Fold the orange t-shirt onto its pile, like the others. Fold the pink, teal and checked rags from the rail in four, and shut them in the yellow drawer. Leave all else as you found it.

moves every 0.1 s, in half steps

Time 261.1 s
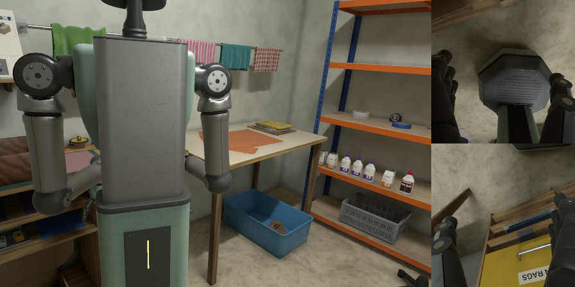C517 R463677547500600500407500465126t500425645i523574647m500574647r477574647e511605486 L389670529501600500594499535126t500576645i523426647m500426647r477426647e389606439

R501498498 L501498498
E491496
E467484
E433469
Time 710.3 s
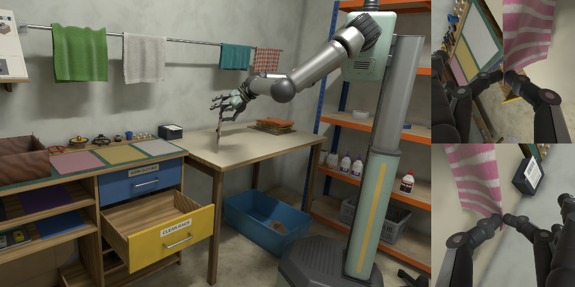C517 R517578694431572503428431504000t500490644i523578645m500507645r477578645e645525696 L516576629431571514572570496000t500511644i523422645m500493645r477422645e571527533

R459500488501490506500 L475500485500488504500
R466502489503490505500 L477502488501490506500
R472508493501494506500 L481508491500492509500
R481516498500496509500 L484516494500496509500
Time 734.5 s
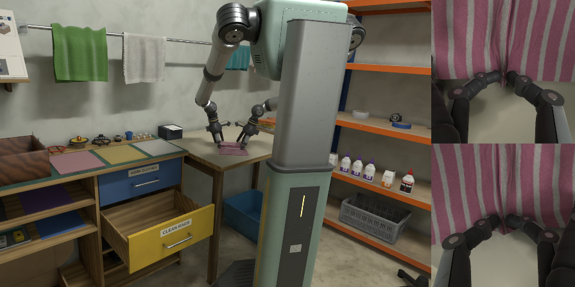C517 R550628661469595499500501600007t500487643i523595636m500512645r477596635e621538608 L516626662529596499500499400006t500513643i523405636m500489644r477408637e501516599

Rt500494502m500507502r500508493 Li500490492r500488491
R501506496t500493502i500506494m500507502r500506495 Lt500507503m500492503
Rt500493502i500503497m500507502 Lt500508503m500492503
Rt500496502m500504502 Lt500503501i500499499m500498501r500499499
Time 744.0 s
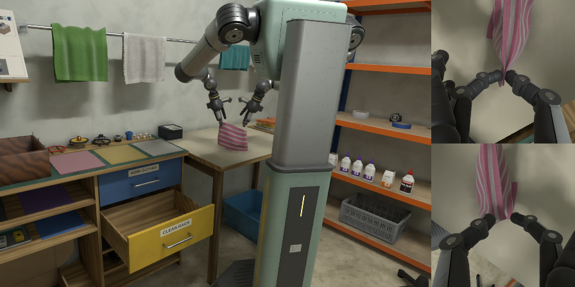C517 R550591661467593514502486599020t500480645i523603629m500518647r477602629e630539606 L517590662532594513499515401002t500511644i523422645m500492645r477422645e469518583

R513488497502500499500t500499500m500501500e511490513 L500490498502500499500
R523478497503498497500m500502500e527480525 L500480498505498497500e484490496
R535472498501498496500t500498500m500503500e542462541 L501470496507498497500e475480494
R544470498499498496500m500501500e556448550 L503464497507500496500m500507497e473476494
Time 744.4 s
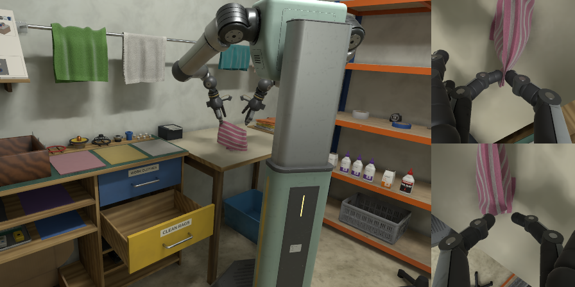C517 R554588661468594515501485599022t500479645i523602629m500519647r477602629e636535611 L516587662533593517500518402002t500511644i523422645m500492645r477422645e466516581

R551474500501498494500t500498500m500502500e556450542 L503460497508500494500e471476491
R553480502501498494500m500501500e553460529 L503460495508500492500e470478489
R554484505501498496500e552460522 L508456494511502490500e475484486
R558486507501498496500e557456521 L512454494511504490500
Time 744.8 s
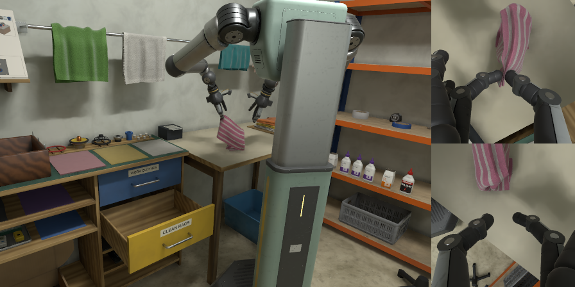C517 R564584662471595515499484599025t500478645i523602629m500521647r477602629e649526618 L517580661537590521500523403002t500511644i523422645m500492645r477422645e459511578

R561486510503496497500e557452520 L516454493511504490500
R563488511503496497500e556450515 L520454494511504488500
R563488511501496494500e553448512 L524450495511504488500
R559490510e549450509 L524452493511504490500
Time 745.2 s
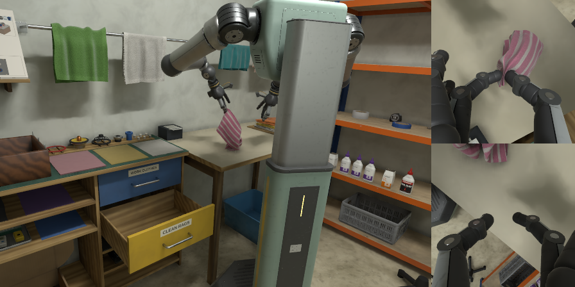C517 R579581664475595516496482598025t500478645i523602629m500521647r477602629e662515621 L521568660546584528499532405002t500511644i523422645m500492645r477422645e455511574

R557492511503498497500e546454507 L526452494512504491500
R553494508503496495500e538460503 L528452494511504488500
R550494507e533466499 L528452494511504488500
R544494506503498497500e528476496 L528454494511504488500
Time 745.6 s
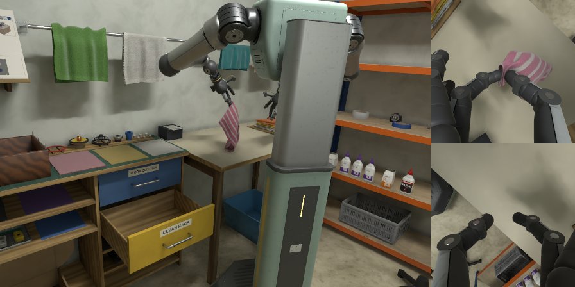C517 R591580667477596517493481598025t500478645i523602629m500521647r477602629e672506621 L527558660553578533499540408002t500511644i523422645m500492645r477422645e453511571

R538498503503496497500 L530456493511504488500
R530498503 L529456492509504490500
R528500502500498500500 L530456495507506489500
R526502502500496500500 L532456495507506487500
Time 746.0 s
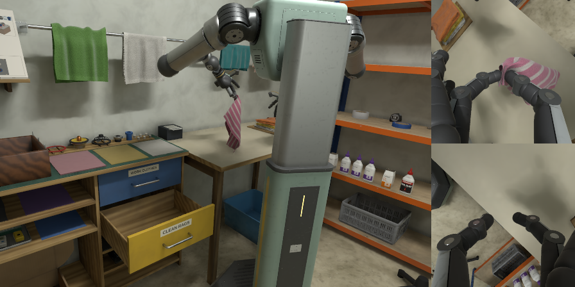C517 R597580668478596518491480597025t500478645i523602629m500521647r477602629e677504619 L533549659559572536500545411002t500511644i523422645m500492645r477422645e453511570

R524504502 L536460494507506487500
R521504499500498498500 L538460495507506487500e513512505
R519506498500498500500 L536462494507506489500e515514508
R513506499500496500500 L532466493507506489500
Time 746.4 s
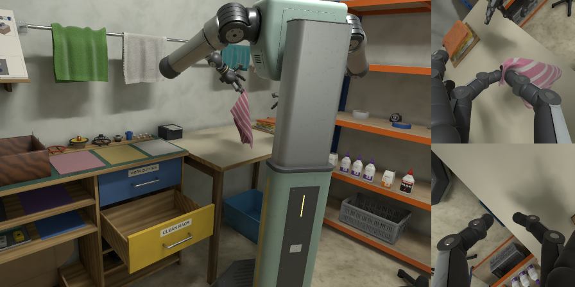C517 R603581669478596518489480597025t500478645i523602629m500521647r477602629e680503617 L542540658568563537500550414002t500511644i523422645m500492645r477422645e455513571

R509504498 L526474494504506491500
R505502497 L519480496504504493500
R503502497 L511488498
hold
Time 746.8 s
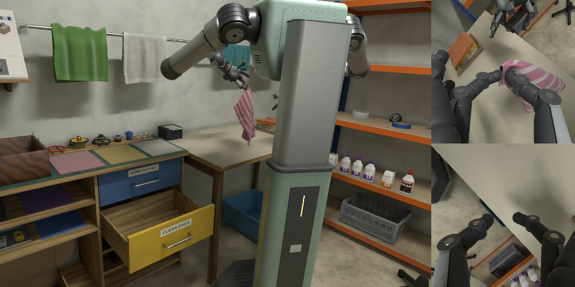C517 R604583669478596517487480597025t500478645i523602629m500521647r477602629e681504616 L546536657572559537500552415002t500511644i523422645m500492645r477422645e456514571

hold
hold
hold
hold
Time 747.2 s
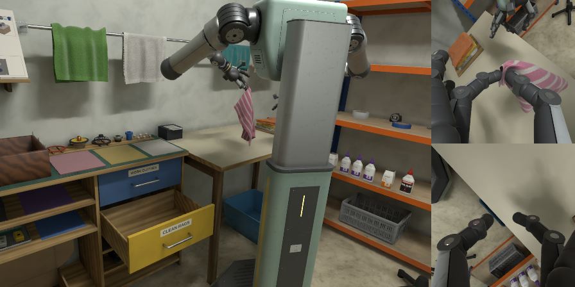C517 R604583669478596517487480597025t500478645i523602629m500521647r477602629e681504616 L547535657572559537500552415002t500511644i523422645m500492645r477422645e456514571

R499498498 L497500497
hold
hold
hold
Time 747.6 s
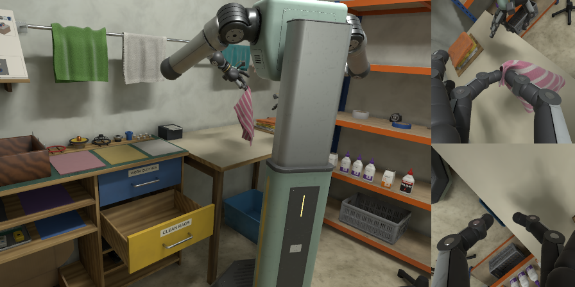C517 R604583669478596517487480597025t500478645i523602629m500521647r477602629e681504616 L546536657572559537500552415002t500511644i523422645m500492645r477422645e456514571

hold
hold
hold
hold
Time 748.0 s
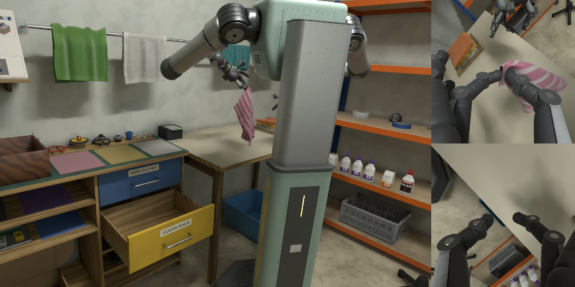C517 R604583669478596517487480597025t500478645i523602629m500521647r477602629e681504616 L546536657572559537500552415002t500511644i523422645m500492645r477422645e456514571

hold
hold
hold
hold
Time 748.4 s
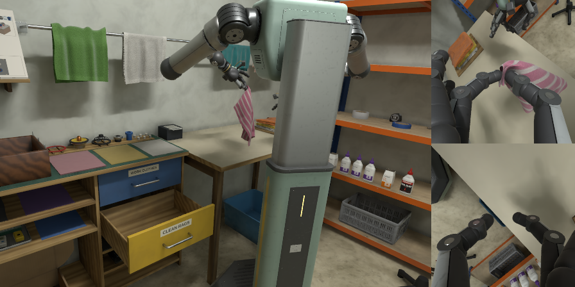C517 R604583669478596517487480597025t500478645i523602629m500521647r477602629e681504616 L546536657572559537500552415002t500511644i523422645m500492645r477422645e456514571

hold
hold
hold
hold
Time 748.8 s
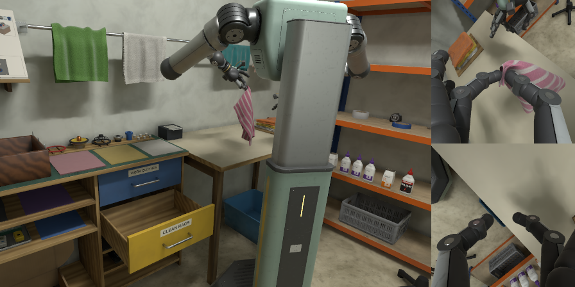C517 R604583669478596517487480597025t500478645i523602629m500521647r477602629e681504616 L546536657572559537500552415002t500511644i523422645m500492645r477422645e456514571

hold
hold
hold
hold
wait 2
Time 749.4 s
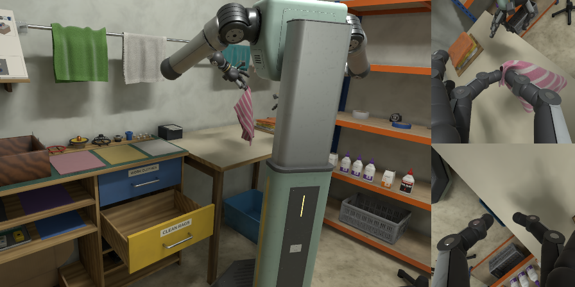C517 R604583669478596517487480597025t500478645i523602629m500521647r477602629e681504616 L546536657572559537500552415002t500511644i523422645m500492645r477422645e456514571

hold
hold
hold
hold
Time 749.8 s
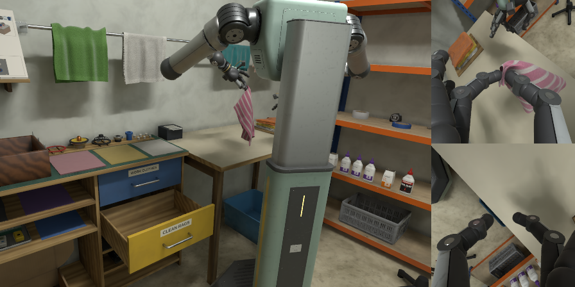C517 R604583669478596517487480597025t500478645i523602629m500521647r477602629e681504616 L546536657572559537500552415002t500511644i523422645m500492645r477422645e456514571

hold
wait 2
R499498498 L499508498500500502500
R497500497 L497520497498500501500
R495500497 L495530497495498503500
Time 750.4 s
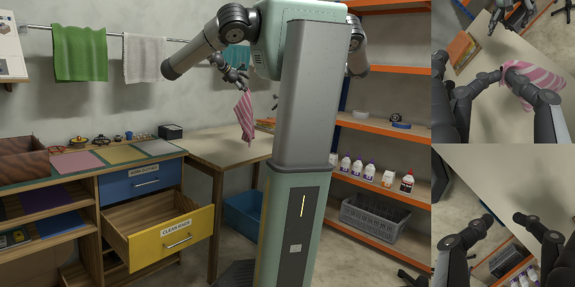C517 R604583668478596517487480597025t500478645i523602629m500521647r477602629e680504616 L546539657571560536500551414002t500511644i523422645m500492645r477422645e456515571

R493502496 L492536498495498503500
R493502496498500500500 L490538498497498503500
R491504496 L486536497497498505500
R489504495 L482534498497498505500
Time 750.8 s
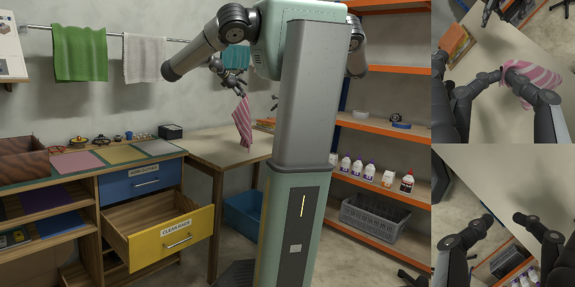C517 R602584668478596516487481597025t500478645i523602629m500521647r477602629e679504617 L543547658569564535500549413002t500511644i523422645m500492645r477422645e456516570

R489504493498502500500 L478532497497496505500
R489504493 L474532496497496505500
R487506495 L474528498497498505500
R485508492498502500500 L472530498497498505500
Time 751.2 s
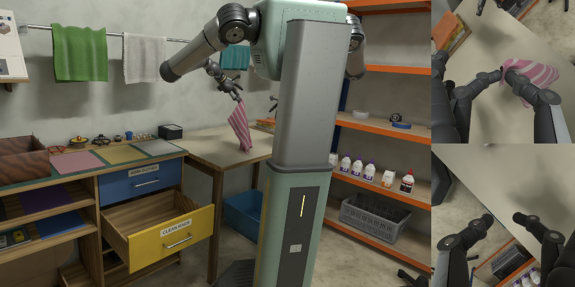C517 R600585667478596515488482598025t500478645i523602629m500521647r477602629e677506618 L538553658566567535500547412002t500511644i523422645m500492645r477422645e455517568

R485508492 L470530497497498505500
R483506494498502500500 L466530496497496505500
R483508494 L466528496497496505500
R483508492500502502500 L468526497497498505500
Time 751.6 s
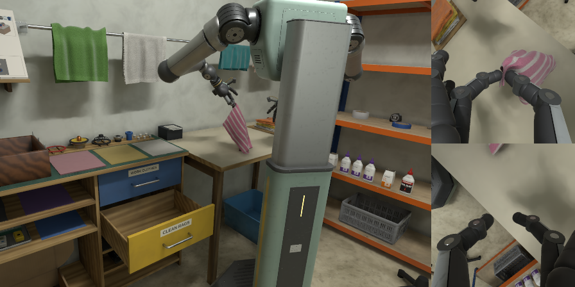C517 R596588666479597514490483598025t500478645i523602629m500521647r477602629e674507619 L530561658562570535500544410002t500511644i523422645m500492645r477422645e454517566

R483508492498502501500 L470526497497498505500
R483508492498502500500 L470526497497498505500
R481508492498502500500 L467530499497498505500
R481508492 L469530499497498505500
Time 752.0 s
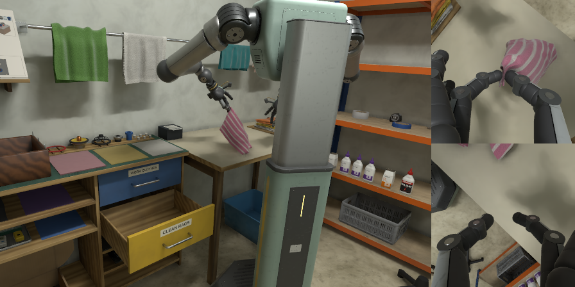C517 R592590665479597513491485598025t500478645i523602629m500521647r477602629e671509620 L524568658559574534500542409002t500511644i523422645m500492645r477422645e453517565

R479508491498502500500 L472530498497498505500
R479508491 L472528496497498505500
R481508492498502500500 L472528496497498503500
R479508491498504500500 L472528498497498503500
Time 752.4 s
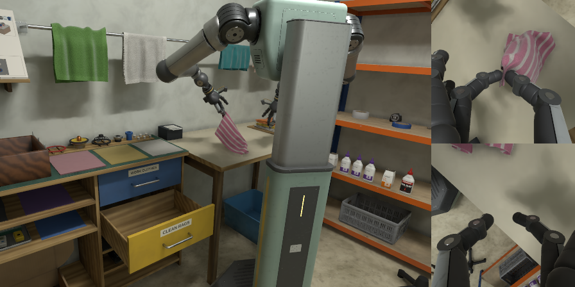C517 R588592663479597512493487599025t500478645i523602629m500521647r477602629e667511621 L517574657556576532500539408002t500511644i523422645m500492645r477422645e452517564

R478508491 L474530498495498503500
R475508492498502501500 L472530498495498503500
R475508492498502501500 L472528498497498503500
R473508492498502500500 L472528498497498505500
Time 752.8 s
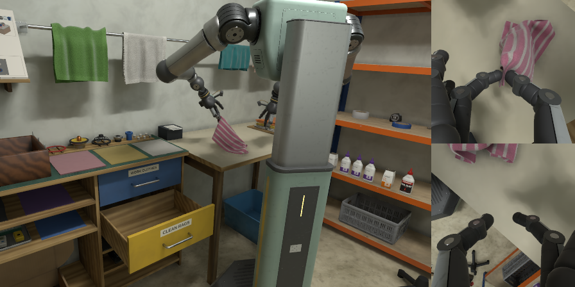C517 R583594662479597511495488599025t500478645i523602629m500521647r477602629e663513622 L512580658554578531500537407002t500511644i523422645m500492645r477422645e453517564

R474508490498502500500 L474530498
R474508490 L474528498497500503500
R472510489498502500500 L472530498497498503500
R472510489498504500500e469502509 L471528499497498503500
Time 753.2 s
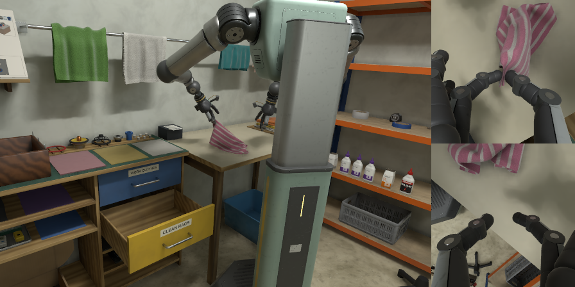C517 R576596660480598509496490599025t500478645i523602629m500521647r477602629e657515623 L505588658551581529500534406002t500511644i523422645m500492645r477422645e453517564

R471508491 L472530498495498503500
R469508491498502501500 L474526498497498505500
R469510491 L474526498497498505500
R472508489498502500500 L474524498
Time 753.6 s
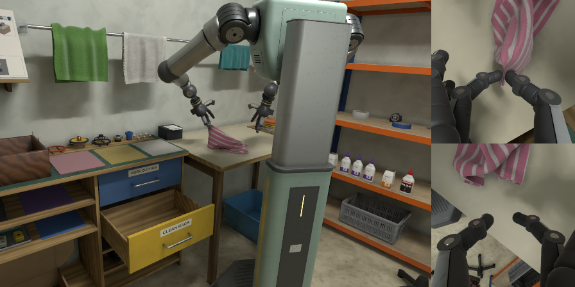C517 R569599659480598508498491600025t500478645i523602629m500521647r477602629e651516624 L499595658549583527500531405001t500511644i523422645m500492645r477422645e454517565

R476506490 L478522499497500503500
R479504493500502500500 L482518498
R485504494 L488512497
L495506497
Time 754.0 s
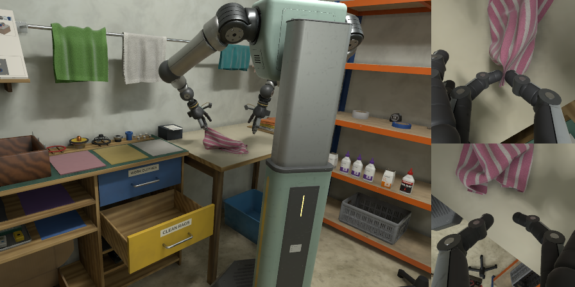C517 R565600658480598508499492600025t500478645i523602629m500521647r477602629e646517625 L495598658548584526500530405001t500511644i523422645m500492645r477422645e455517567

L500500498
R502498499
hold
hold
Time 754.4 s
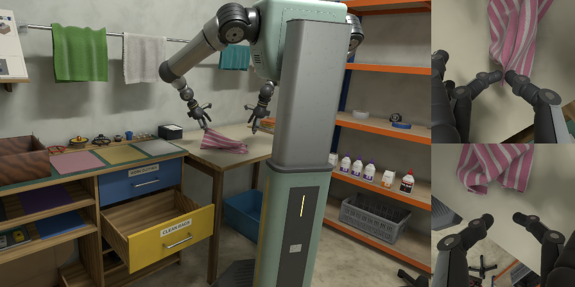C517 R565600658480598508499492600025t500478645i523602629m500521647r477602629e646518625 L495599658548584526500530405001t500511644i523422645m500492645r477422645e455517567

hold
hold
L504496499
hold
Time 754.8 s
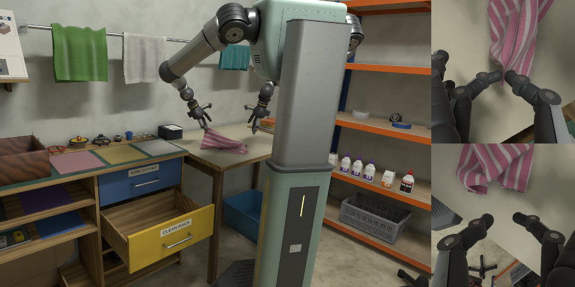C517 R565600658480598508499492600025t500478645i523602629m500521647r477602629e646518625 L495599658548584526500530405001t500511644i523422645m500492645r477422645e455517567

hold
hold
L494492499
R502498499 L486484499501498502500
L479476501505498503500
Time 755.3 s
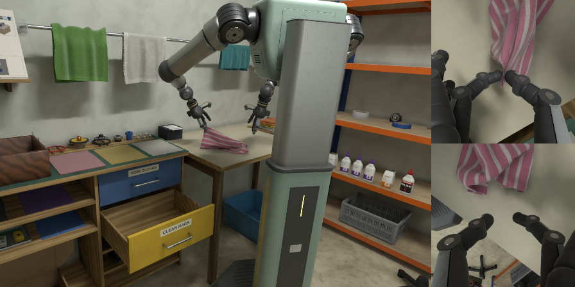C517 R565600658480598508499492600025t500478645i523602629m500521647r477602629e646518625 L493597658547584527500531405001t500511644i523422645m500492645r477422645e454517566

L477472501507498504500
L475468500507498504500
L479468501505500503500
L481468504505500503500
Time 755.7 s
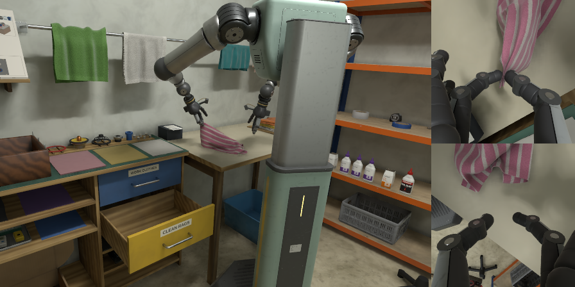C517 R565600657480598508499492600025t500478645i523602629m500521647r477602629e646518625 L488591659545584532500535406001t500511644i523422645m500492645r477422645e450514563

L485466503507498504500
L485464501508498502500
L490464500508500500500e486484491
L489464502508500500500
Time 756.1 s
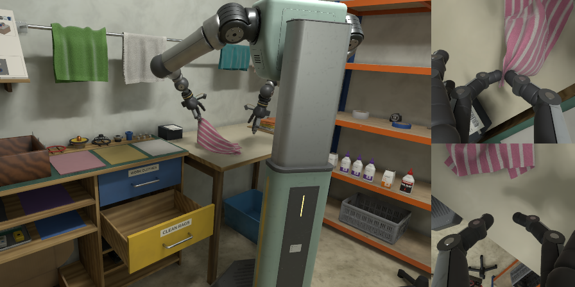C517 R565600658480598508499492600025t500478645i523602629m500521647r477602629e646517625 L485585660543583536501540408001t500511644i523422645m500492645r477422645e447512560

L489462502508500500500
R502500499 L494464501508500500500
L496466501508500500500
L498474500
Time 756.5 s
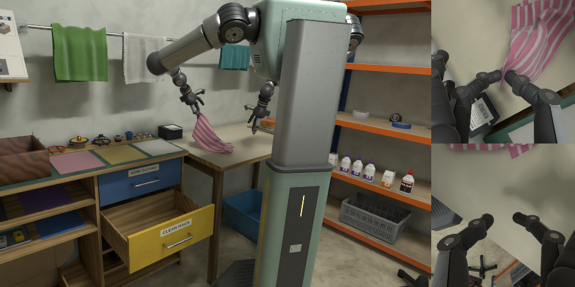C517 R565600658480598508499492600025t500478645i523602629m500521647r477602629e646517625 L483577660543580541500545411001t500511644i523422645m500492645r477422645e444509556

L500478500504500501500
hold
hold
hold
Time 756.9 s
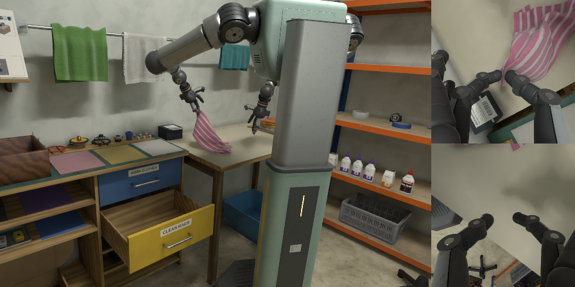C517 R565600658480598508499492600025t500478645i523602629m500521647r477602629e646517625 L482574661543580543500547412001t500511644i523422645m500492645r477422645e443508556

hold
L503496497
hold
hold
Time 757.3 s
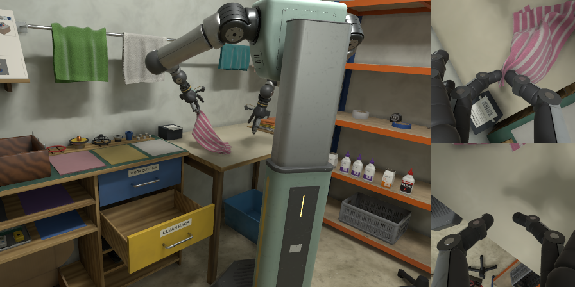C517 R565600658480598508499492600025t500478645i523602629m500521647r477602629e646517625 L482574661543579543500547412001t500511644i523422645m500492645r477422645e443508555

hold
hold
hold
hold
